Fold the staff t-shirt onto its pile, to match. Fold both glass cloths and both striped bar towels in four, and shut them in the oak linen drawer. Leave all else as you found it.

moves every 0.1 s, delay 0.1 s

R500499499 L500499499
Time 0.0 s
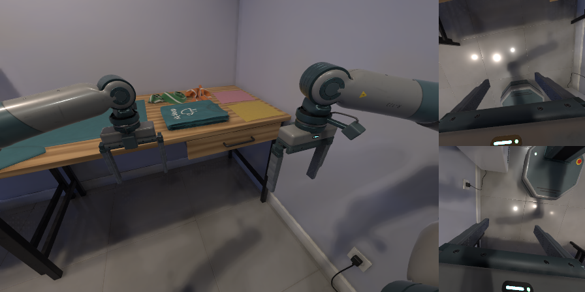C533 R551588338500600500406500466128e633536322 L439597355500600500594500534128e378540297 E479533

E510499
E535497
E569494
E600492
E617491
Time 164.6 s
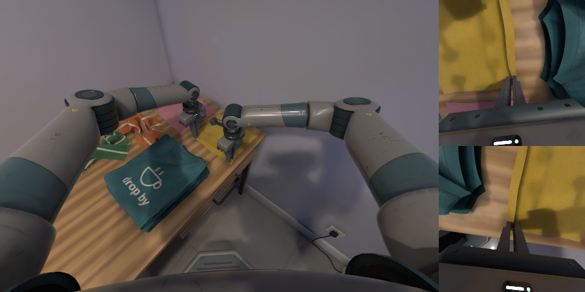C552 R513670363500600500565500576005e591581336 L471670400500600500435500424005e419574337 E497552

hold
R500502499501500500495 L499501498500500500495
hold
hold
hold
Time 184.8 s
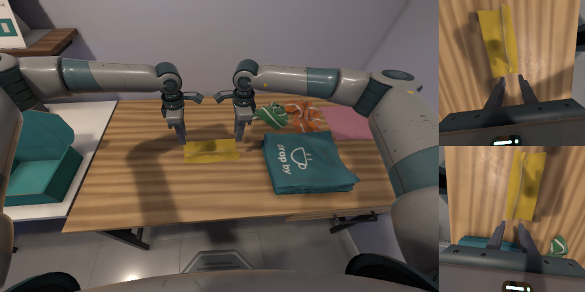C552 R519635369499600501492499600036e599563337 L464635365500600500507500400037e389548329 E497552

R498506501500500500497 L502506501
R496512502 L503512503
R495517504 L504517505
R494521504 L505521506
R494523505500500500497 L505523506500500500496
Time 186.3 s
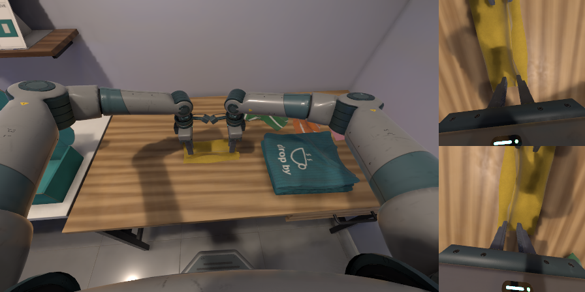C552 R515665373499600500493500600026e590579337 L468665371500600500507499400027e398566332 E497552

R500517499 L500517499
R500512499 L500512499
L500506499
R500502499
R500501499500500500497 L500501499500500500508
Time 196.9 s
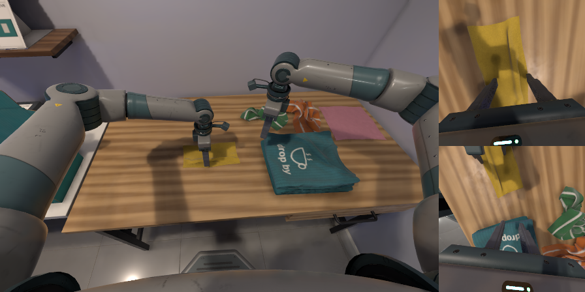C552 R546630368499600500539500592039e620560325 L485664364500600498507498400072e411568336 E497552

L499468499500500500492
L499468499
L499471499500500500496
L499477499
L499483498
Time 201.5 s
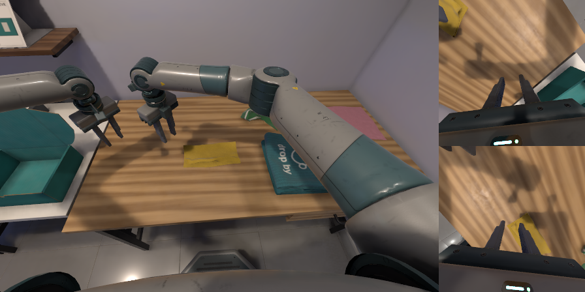C552 R450631365499600500559500580039e533563342 L397632362490599508440500420041e350546293 E497552

L503498499
hold
hold
hold
hold
B503498495
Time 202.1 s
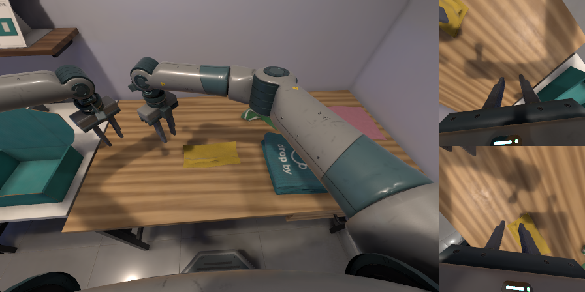C552 R450632365499600500559500580039e533563342 L397632362490599508440500420041e350546293 E497552

B508494486
R502499501 B515490476
B520485466
B526481456
B530477447
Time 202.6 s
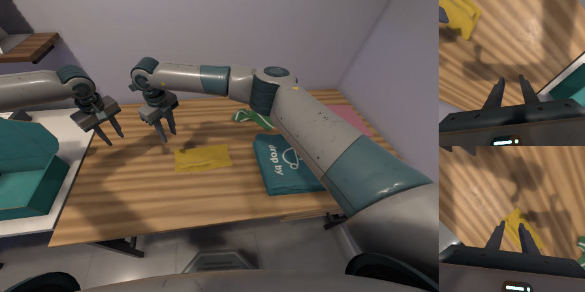C552 R451632366500600501559500580039e538563343 L398632363490599508440501420041e354546299 E497552

B534474440
B537471434
B541469428
B543466424
B544465421
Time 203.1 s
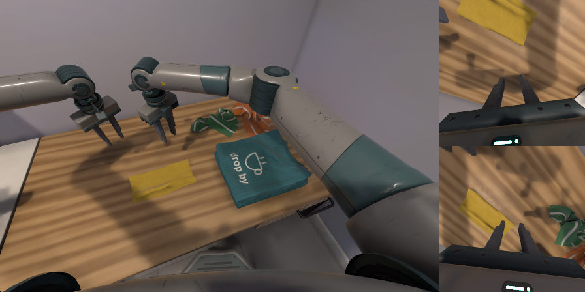C552 R451631365499600500559500580039e539563344 L398632363490599508440501420041e355546301 E497552

B545464419
B545464419
B545464421
B543466423
B541468427
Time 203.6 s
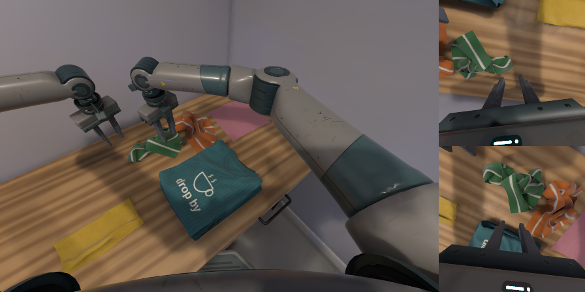C552 R450631365499600500559500580039e538563343 L397632362490599508440500420041e354546300 E497552

B538470432
L501498498500500500500 B535473438
B531477445
B526481454
L499499498 B521485463
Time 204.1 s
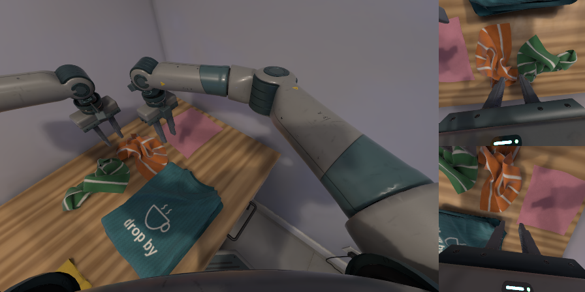C552 R450631364499600500559500580039e535563342 L397632362489599508440500420041e352546296 E497552

B516489473
B510493483
hold
hold
hold
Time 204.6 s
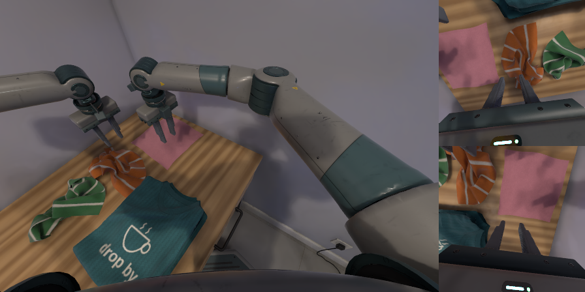C552 R450631364499600500559500580039e532563341 L397632362489599508440500420041e350546292 E497552

R502501500 L502501504 B500500500
R504505504 L505505512
R505510506 L507509521
R505514507 L508513528
R505517507 L508516533
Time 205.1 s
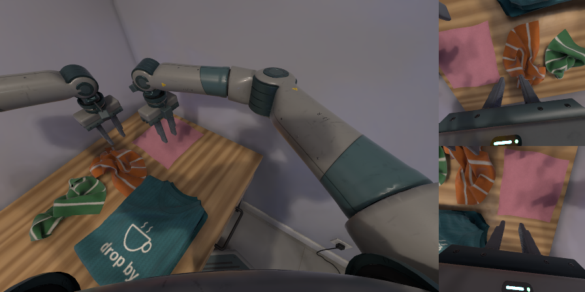C552 R451634366499600500559500580039e533564341 L398634367490599507440500420041e354547299 E497552

R505518508 L509517536
R505519509 L509518538
R506519509 L509518539e528511530
R505519509 L510519539e531511531
R505519509 L510518539
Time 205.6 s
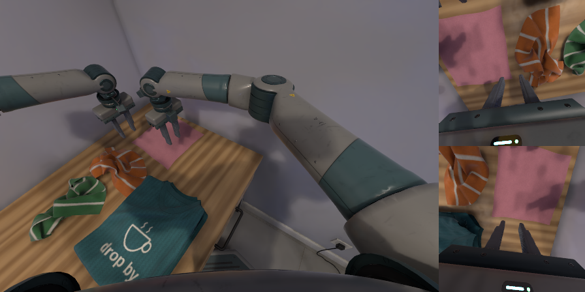C552 R453643370499600500559500580039e533569341 L402643384490599507440500420041e366552311 E497552

R505519509 L510519539
R506519509 L509518540
R506519509 L509518539
R506519509 L509518539
R505518508 L509517537
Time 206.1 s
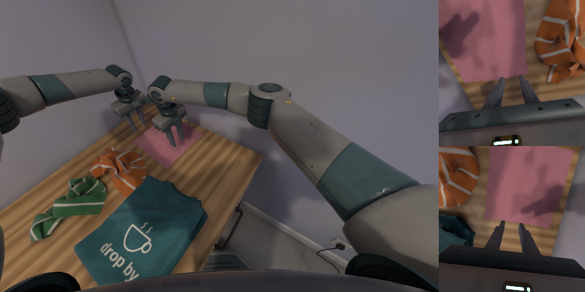C552 R455652375499600500559500580039e532574339 L406652402490599507440499420041e381560323 E497552

R505516508 L508516534
R504512506 L507513526502501501500
R503508504 L505508519
R502504501 L503503510
hold
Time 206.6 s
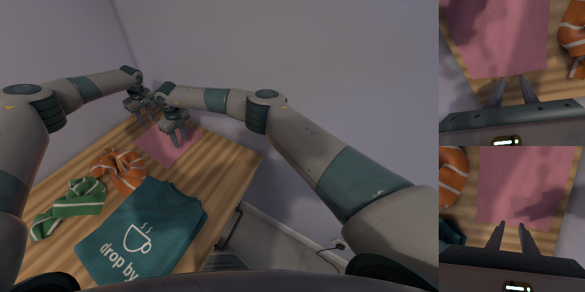C552 R456658378499600500559500580039e531577338 L408659414490599508440500420041e395566330 E497552

hold
R501499499
hold
L501499499
R502501499 L502500498
R502503499500501500500 L503502498
